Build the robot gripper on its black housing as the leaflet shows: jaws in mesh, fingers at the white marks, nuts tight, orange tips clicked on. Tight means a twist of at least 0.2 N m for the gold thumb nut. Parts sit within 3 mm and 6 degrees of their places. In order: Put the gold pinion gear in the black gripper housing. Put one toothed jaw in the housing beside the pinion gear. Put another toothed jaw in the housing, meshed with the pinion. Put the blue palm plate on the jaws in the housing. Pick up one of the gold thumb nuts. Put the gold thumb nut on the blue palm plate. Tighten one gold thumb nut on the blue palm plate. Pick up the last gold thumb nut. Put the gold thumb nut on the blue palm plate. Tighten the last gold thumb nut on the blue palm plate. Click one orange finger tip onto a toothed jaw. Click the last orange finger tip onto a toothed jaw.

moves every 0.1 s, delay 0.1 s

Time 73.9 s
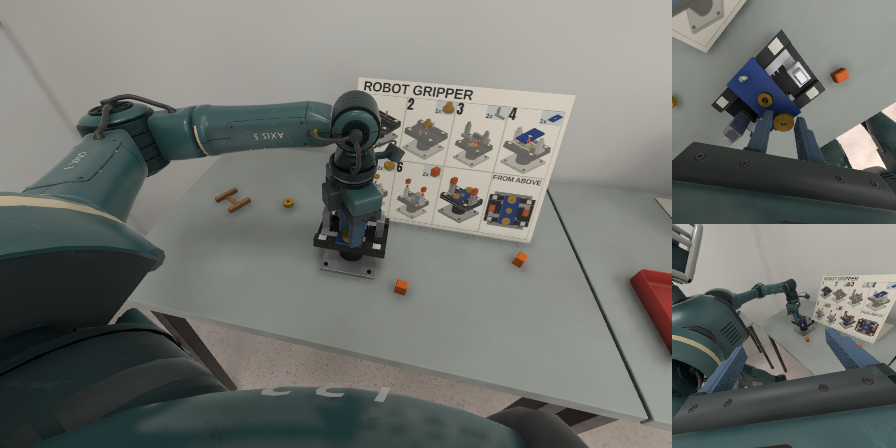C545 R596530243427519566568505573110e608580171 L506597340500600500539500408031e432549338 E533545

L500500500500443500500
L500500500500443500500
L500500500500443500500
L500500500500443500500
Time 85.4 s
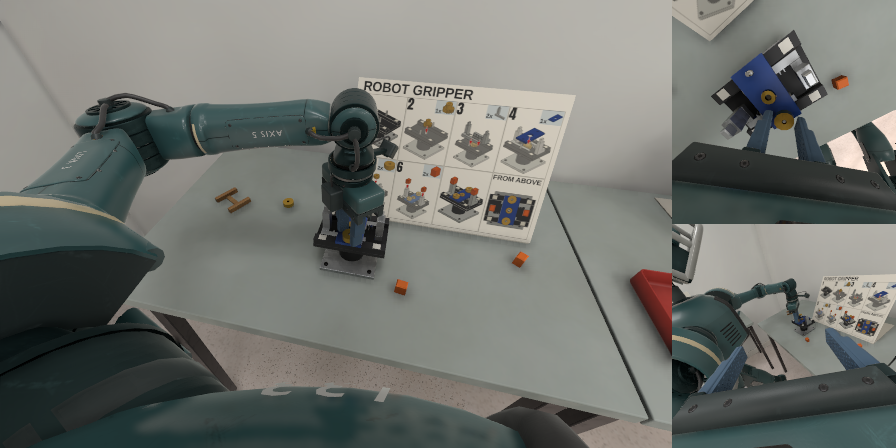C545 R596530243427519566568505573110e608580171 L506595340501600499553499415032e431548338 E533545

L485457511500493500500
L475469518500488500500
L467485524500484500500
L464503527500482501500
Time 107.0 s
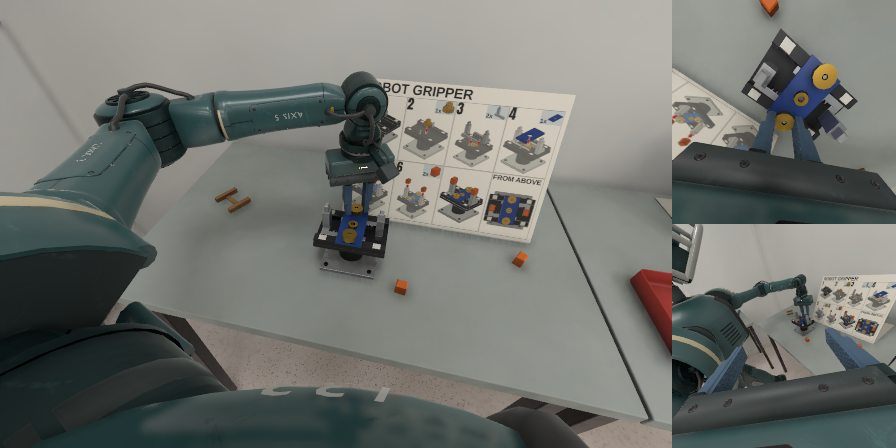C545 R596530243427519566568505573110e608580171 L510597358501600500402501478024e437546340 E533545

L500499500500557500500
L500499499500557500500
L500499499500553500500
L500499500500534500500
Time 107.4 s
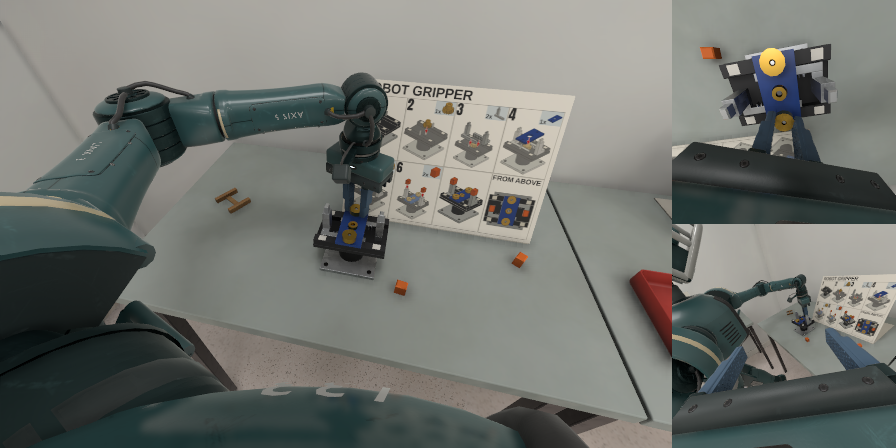C545 R596531243427519566568505573110e608581171 L510597358501600499425501566024e437545340 E533545

hold
hold
hold
L500499500500496500510
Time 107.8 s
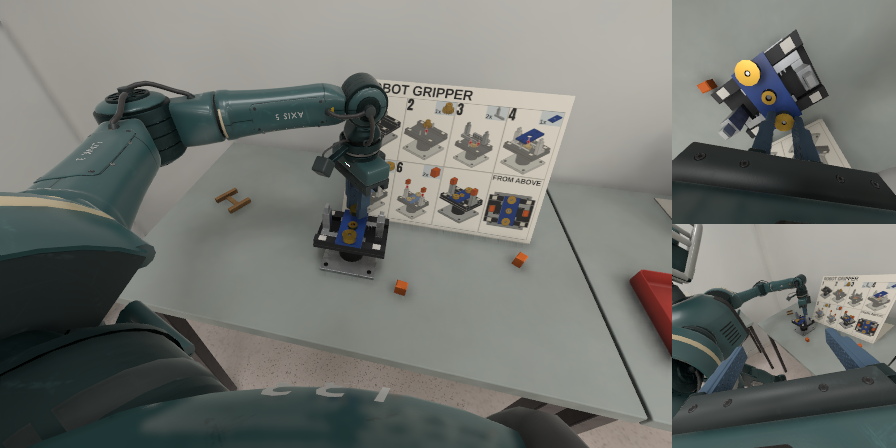C545 R596531243427519566568505573110e608581171 L510597358501600499448501585024e437545340 E533545

L500499500500489500507
L500500500500471500500
L500501500500453500500e499498500
L500501499500444500500
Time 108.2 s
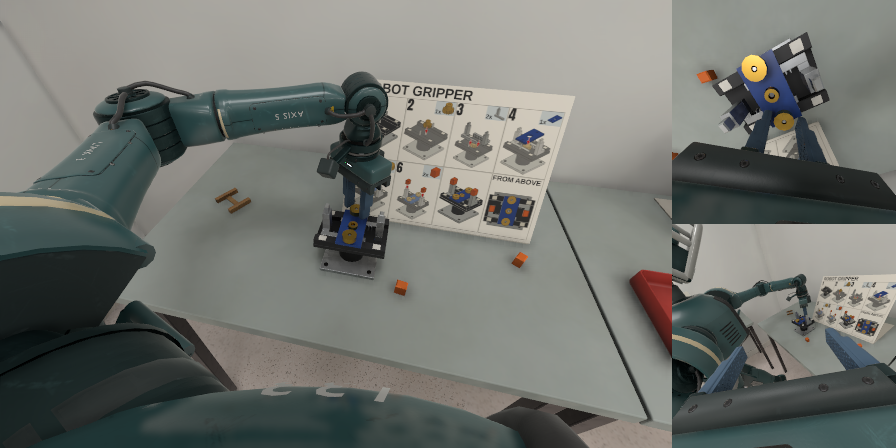C545 R596531243427519566568505573110e608581171 L510597358501600499432501573034e437546340 E533545

L500500500500443500500
L499500500500443500500
L500500500500443500500
L500500500500443500500
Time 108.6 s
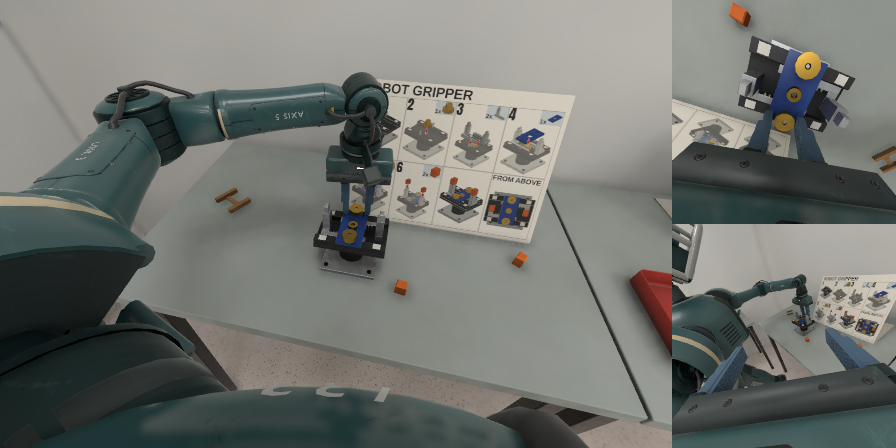C545 R596531243427519566568505573110e608581171 L510597358501600500400501499031e437545340 E533545

L500500500500443500500
L500500500500443500500
L500500500500443500500e499498500
L500500500501443500500
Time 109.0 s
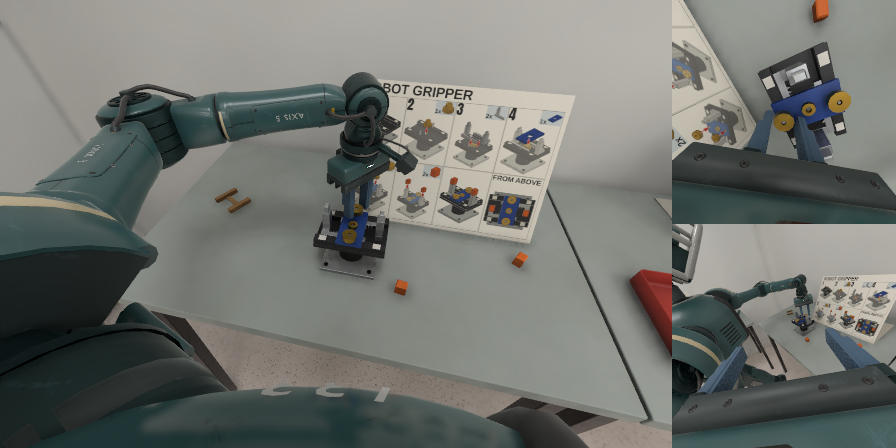C545 R596531243427519566568505573110e608581171 L510597358500600500433500426031e438547340 E533545

L500500500501444500500
L500500500500443500500
L500500500500443500500
L500500500500443500500
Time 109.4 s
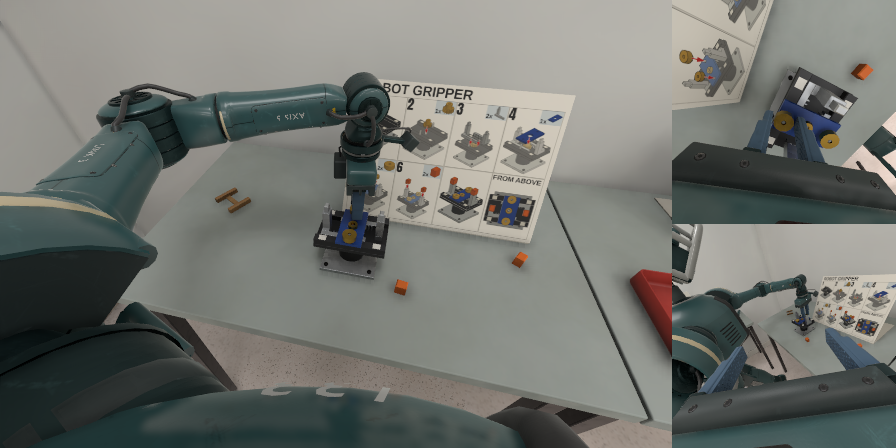C545 R596531243427519566568505573110e608580171 L510597358500600500510500400031e438546340 E533545

L500500500500443500500
L500500500500443500500
L500500500500443500500e499498500
L500500500501443500500
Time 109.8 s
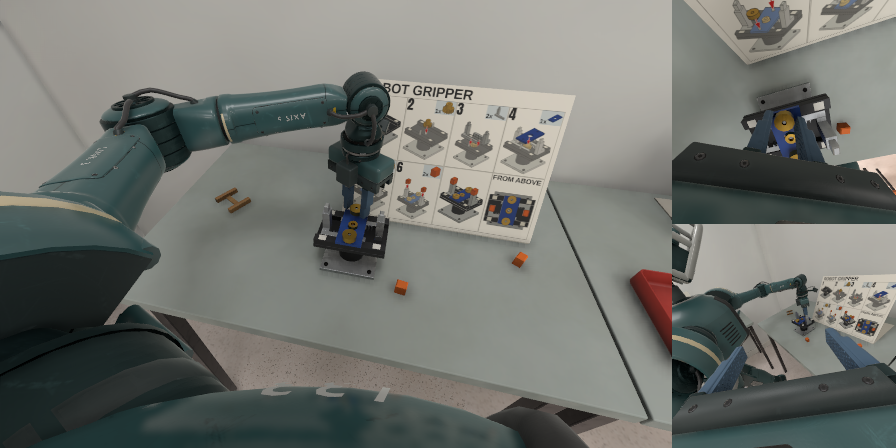C545 R596531243427519566568505573110e608580171 L510597358500600499581500441031e438548340 E533545

L500500500501442500500
L500500499500443500500
L500500499500446500500
L500500500500464500500
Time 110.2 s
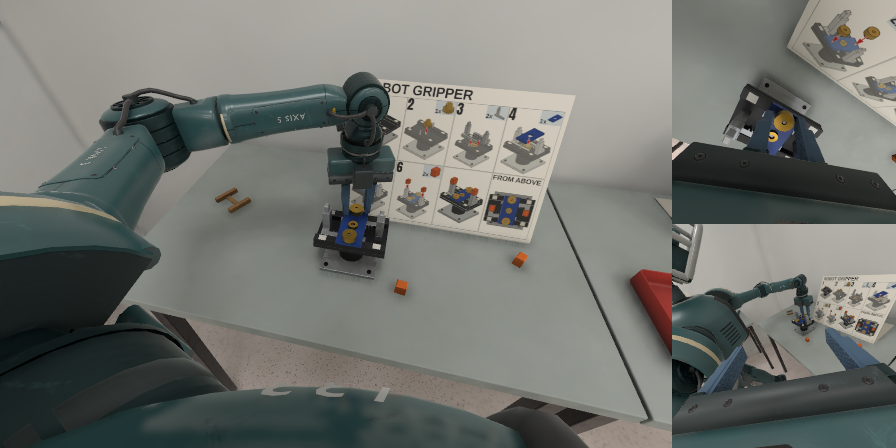C545 R596531243427519566568505573110e608580171 L510597358500600499599500510031e438548340 E533545

L500500500500483500469
L500500500500498500500
L500500500500510500500
L500500500500529500500
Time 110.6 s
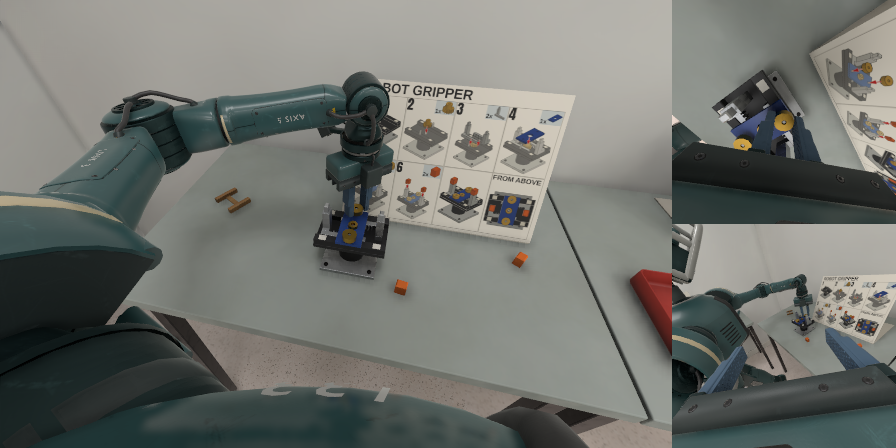C545 R596531243427519566568505573110e608580171 L510597358500600499586500552025e438548340 E533545

L500500500500547500500
L500500500500555500500
L500500500500557500500
L500500500500558500500
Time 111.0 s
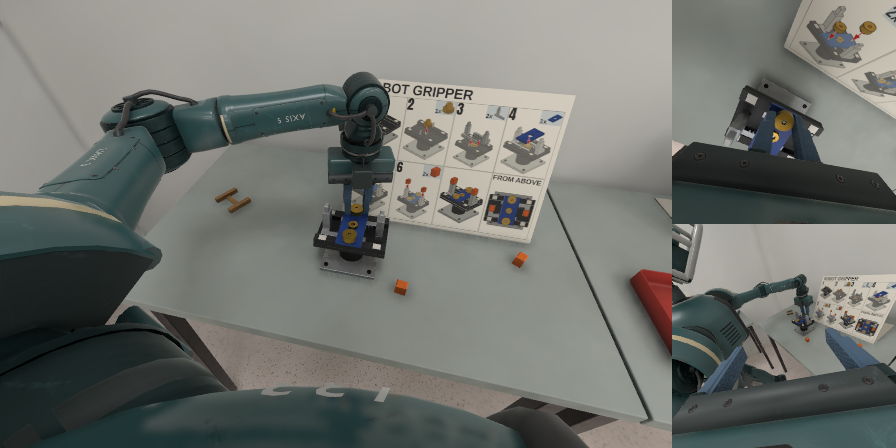C545 R596531243427519566568505573110e608580171 L510597358500600499600500505024e438548340 E533545

L500500500500557500500
L500500500500557501500
L500500500500557501500
L500500500500557500500e501494501
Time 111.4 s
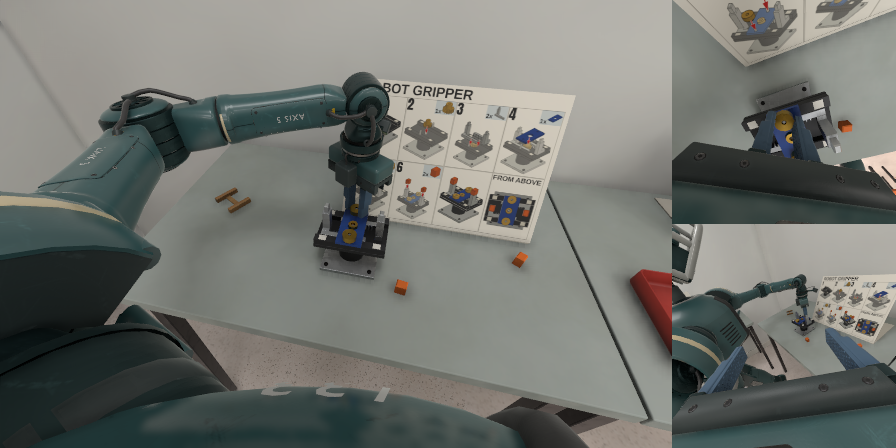C545 R596531243427519566568505573110e608580171 L510597358500600500563500422024e438548340 E533545

L500500500500557500500
L500500500500557500500
L500500500500557500500
L500500500500557500500
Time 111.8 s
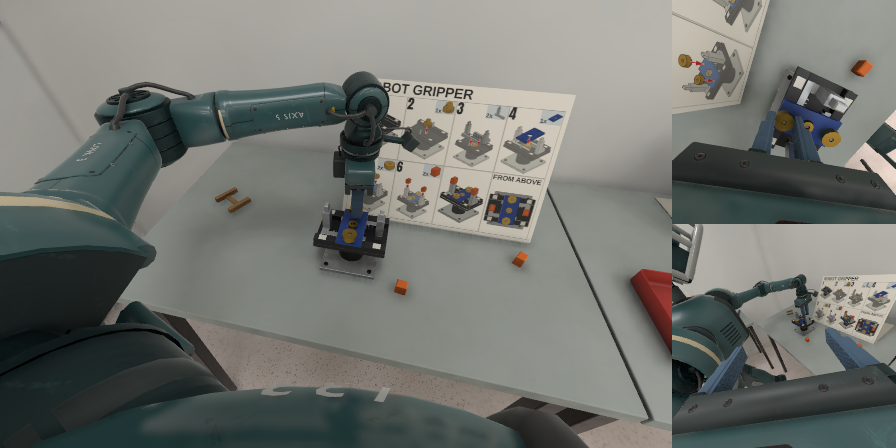C545 R596530243427519566568505573110e608580171 L510597358500600500485500401024e438546340 E533545

L500500500500557500500
L500500500500558500500
L500500500500556500500
L500500500500546500500
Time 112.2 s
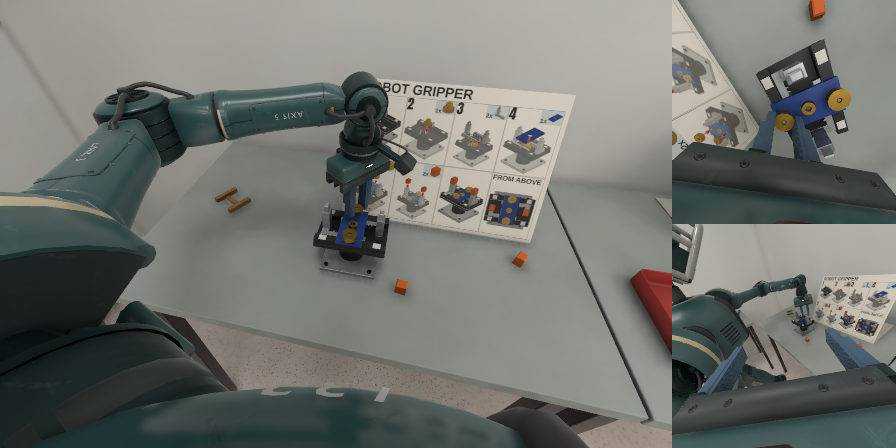C545 R596530243427519566568505573110e608580171 L510597358501600500423501436024e437546340 E533545

L500500500500535500500
L500500500500520500500
hold
hold
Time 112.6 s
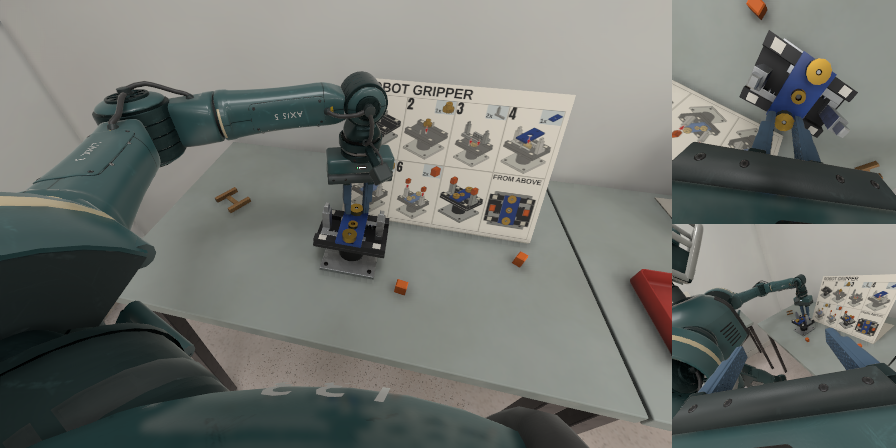C545 R596530243427519566568505573110e608580171 L510597358501600500400501491024e437545340 E533545

hold
hold
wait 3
L500501499500501500510
L500501499500501500508
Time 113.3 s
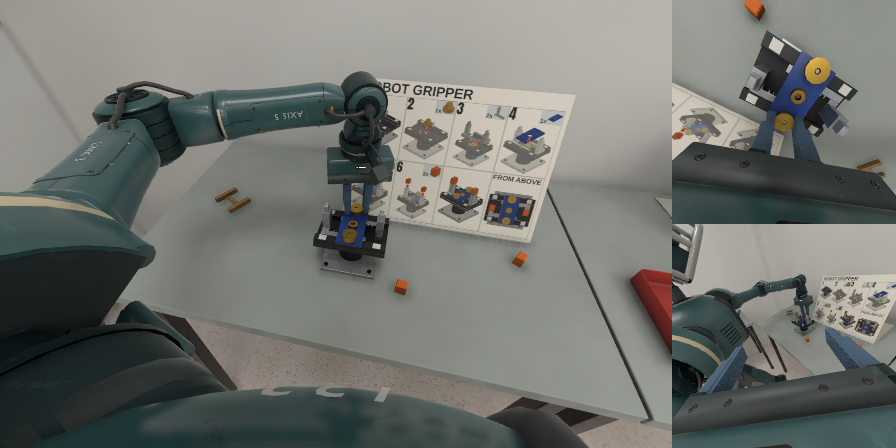C545 R596530243427519566568505573110e608580171 L510597358501600500400501493026e437545340 E533545

L500500500
hold
hold
hold
L500500500500482500500
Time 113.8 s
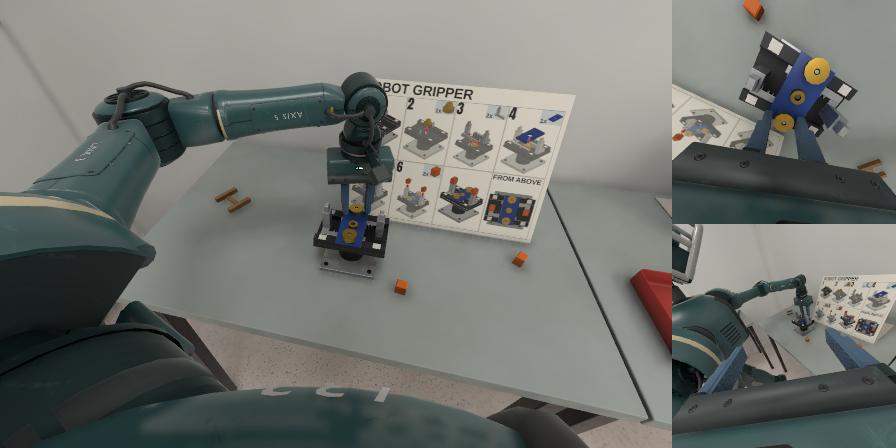C545 R596530243427519566568505573110e608580171 L510597358501600500400501494032e437546340 E533545

L500500500500463500500
L500500500500456500500
L500500500499455500500e500499500
L500500500499454500500
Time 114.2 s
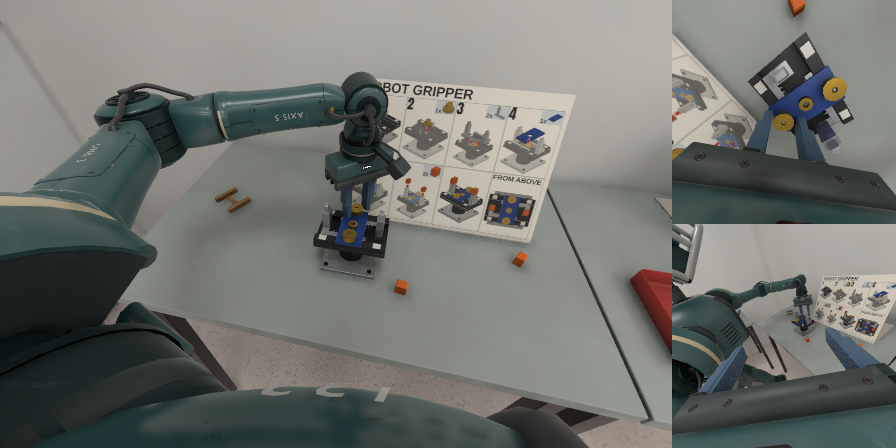C545 R596530243427519566568505573110e608580171 L510597358501600500416501446032e437546340 E533545

L500500500500455500500
L500501500500455500500
L501498500500457500500
L502485500500473500500
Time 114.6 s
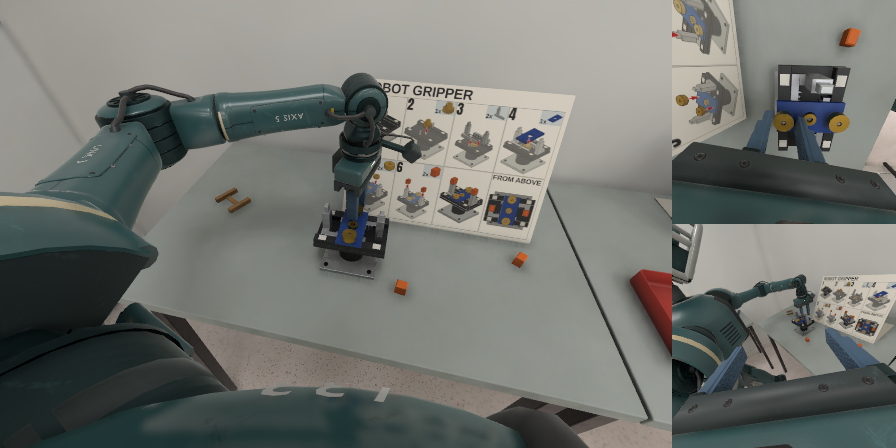C545 R596531243427519566568505573110e608581171 L510597358501600499459500409032e437547340 E533545

L504470499500489499500
L512459497501495498500
Re500500499 L523457495501493496500e517481504
L538470492502489494500
